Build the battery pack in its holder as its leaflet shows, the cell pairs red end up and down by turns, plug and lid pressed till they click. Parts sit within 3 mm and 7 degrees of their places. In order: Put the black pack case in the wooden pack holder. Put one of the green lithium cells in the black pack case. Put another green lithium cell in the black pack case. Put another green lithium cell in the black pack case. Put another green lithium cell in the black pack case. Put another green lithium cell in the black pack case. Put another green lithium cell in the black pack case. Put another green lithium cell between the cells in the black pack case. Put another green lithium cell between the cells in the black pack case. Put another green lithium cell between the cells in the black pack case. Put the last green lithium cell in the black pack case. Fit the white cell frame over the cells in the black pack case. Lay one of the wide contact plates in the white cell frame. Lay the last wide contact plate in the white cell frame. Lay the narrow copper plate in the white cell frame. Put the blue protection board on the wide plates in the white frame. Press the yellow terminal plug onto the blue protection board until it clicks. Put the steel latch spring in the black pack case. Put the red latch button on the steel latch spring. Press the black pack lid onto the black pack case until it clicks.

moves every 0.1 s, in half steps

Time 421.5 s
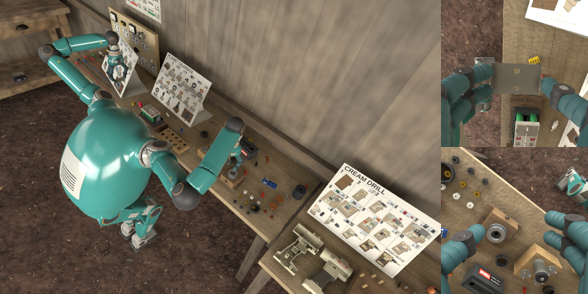C547 R532712416500600500400500505061t500460645i512539647m488539647e494682357 L374721574499600499568502574049t500536645i512470647m488469646e312673537

B497463500
B498464500
B498466500
B498468501
B498469501
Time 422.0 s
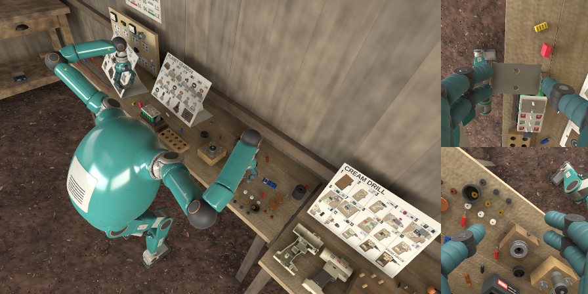C547 R545712402500600500400500504061t500460645i512539647m488539647e508682343 L388721560499600499567502574049t500536645i512470647m488469646e325673523

B498471500
B498474500
B498477500
B498479500
B498482500
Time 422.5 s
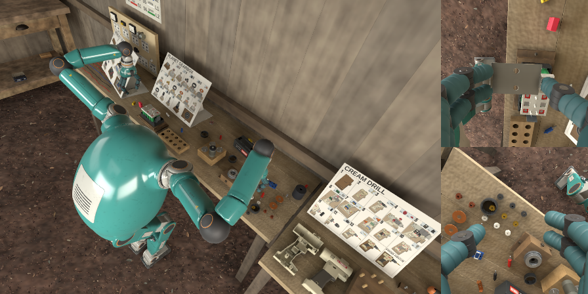C547 R555712391500600500400500504061t500460645i512539647m488539647e517682333 L397721549499600499567502574049t500536645i512470647m488469646e334673512

B499486500
B500489500
B500493500
B500496500
hold
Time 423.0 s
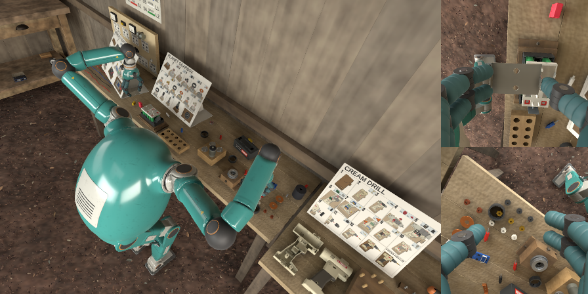C547 R559712387500600500400500504061t500460645i512539647m488539647e521682329 L401721546499600499567502574049t500536645i512470647m488469646e338673508

hold
hold
Rt500499500i500501500m500501500 L518514497
L540530492
Rt500499500 L558546491502502499500
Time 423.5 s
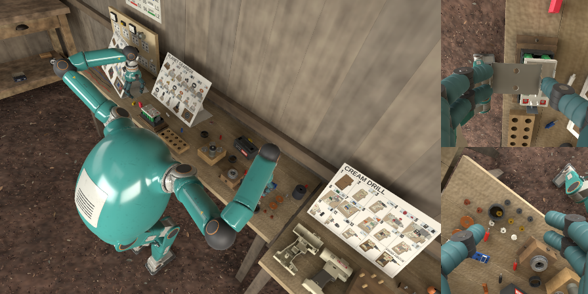C547 R558712387500600500400500504062t500460645i512539647m488539647e521682329 L405724545499600499567502574049t500536645i512470647m488469646e340674512

L570556489
L573558487503500500500
L569556488503500500500
L548550491502502499500
L525540496
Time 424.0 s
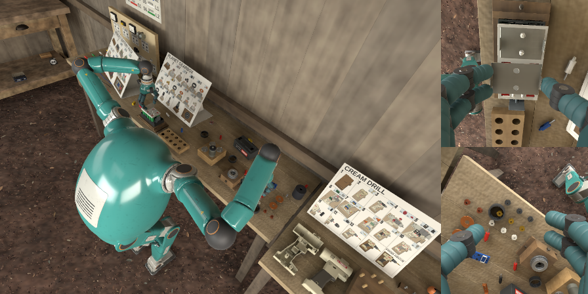C547 R559712388500600500400500504063t500460645i512539647m488539647e521682329 L423739542499600500568501573049t500536645i512470647m488469646e349682530

L509522498
hold
hold
hold
L502502499502498499500
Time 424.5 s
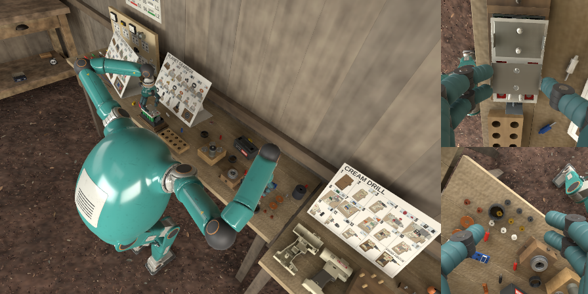C547 R558712388500600500400500504063t500460645i512539647m488539647e521682329 L424742542499600501568500573049t500536645i512470647m488469646e350683531

L502504499503498498500
L502506499503498498500
L502506499504498499500
hold
L500502500500500500500
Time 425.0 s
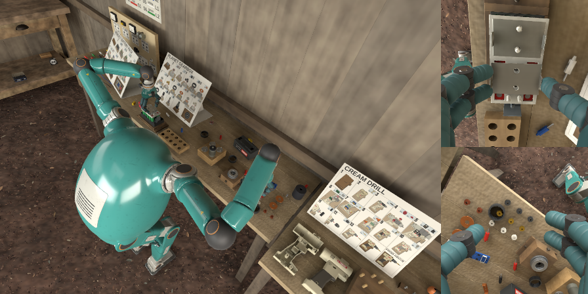C547 R558712388500600500400500504063t500460645i512539647m488539647e521682329 L424743542501600504567497574049t500536645i512470647m488469646e350682531

L500504500
L500506500
L500508500
L500508500
L500508500
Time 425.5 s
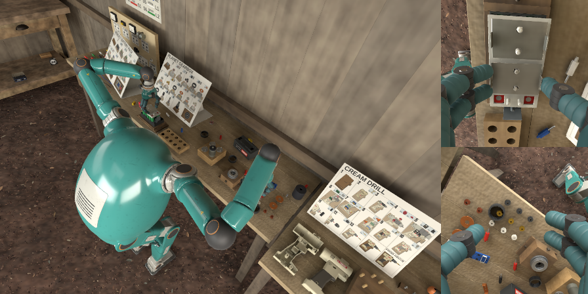C547 R558712388500600500400500504063t500460645i512539647m488539647e521682329 L424745542500600503567497574049t500536645i512470647m488469646e350682531

L500508500
hold
hold
hold
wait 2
L500490500
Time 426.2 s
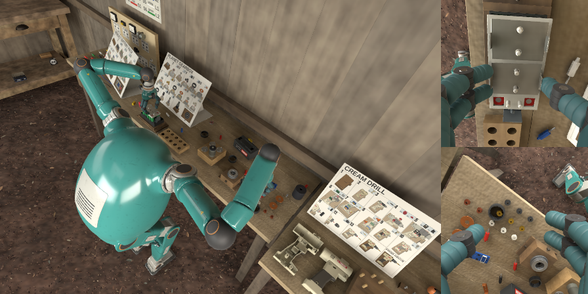C547 R558712388500600500400500504063t500460645i512539647m488539647e521682329 L424746542501600503567497574049t500536645i512470647m488470646e350683531

L500480500
L500478500
L500482500
L500490500
L500496500
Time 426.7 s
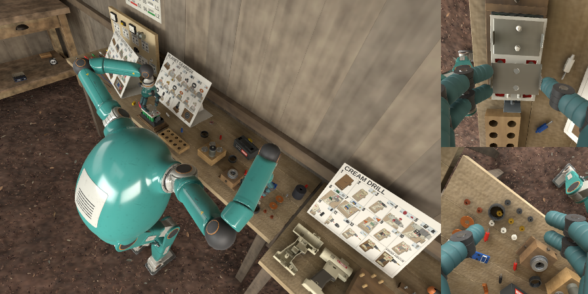C547 R558712388500600500400500504063t500460645i512539647m488539647e521682329 L424742542501600503567497574049t500536645i512470647m488469646e350682531

hold
hold
L500502500497502500500
L500502500494502499500
L501502502492504499500
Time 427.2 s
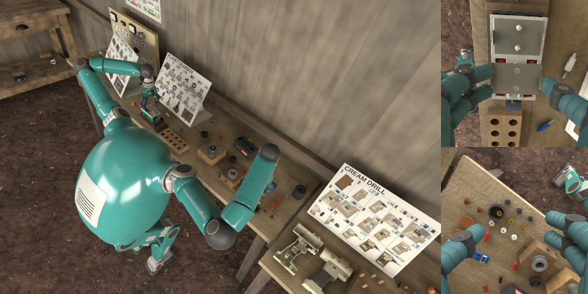C547 R558712388500600500400500504063t500460645i512539647m488539647e521682329 L424742541501600500568499573049t500536645i512470647m488469646e350682531

L501502502487504500500
L500504500487506500500
L500506500487506500500
L502512499492504499500
L503518500494502499500
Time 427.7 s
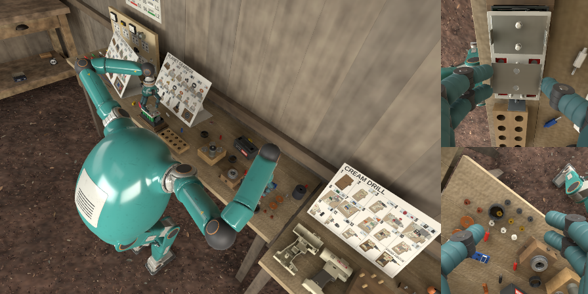C547 R558712388500600500400500504063t500460645i512539647m488539647e521682329 L425744541501600490571506570049t500536645i512470647m488469646e351684532

L500514500
L500506500500500500500
L500506500
L500510500
L500512500
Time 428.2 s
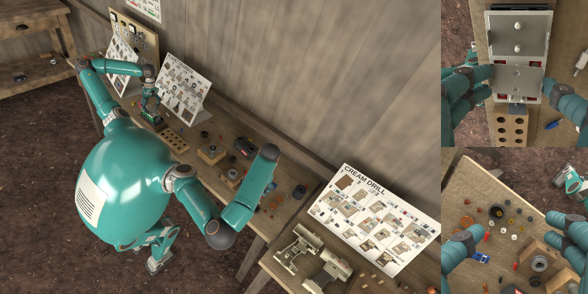C547 R558712387500600500400500504063t500460645i512539647m488539647e521682329 L425746541501599490572506569049t500535645i512470647m488469646e351684532

L500512500
L500510500t500497500i500504499m500504500
L500508500t500497500m500504500
L500508500
hold
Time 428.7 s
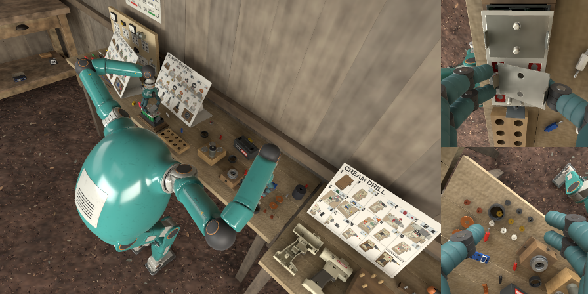C547 R558712387500600500400500504063t500460645i512539647m488539647e521682329 L425747541502600490572505570043t500532644i512470647m488473646e351684532

hold
L497498500
L497488500
L500482500t500497501m500502500
L500480500t500497500i500503500
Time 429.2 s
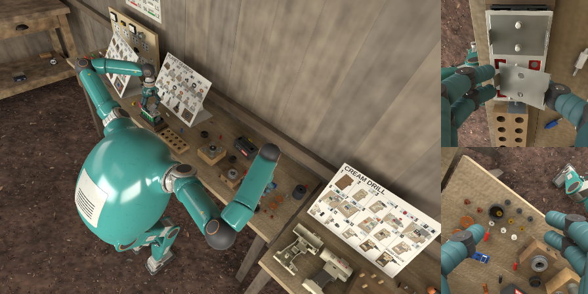C547 R558712388500600500400500504063t500460645i512539647m488539647e521682329 L425744541502599490572506570041t500531645i512472646m488474646e351684532

L500488500i500504500m500503500
Lt500497500i500505500
Lm500503499
Lt500497499i500504499m500503499
Lt500497500i500504500m500503500
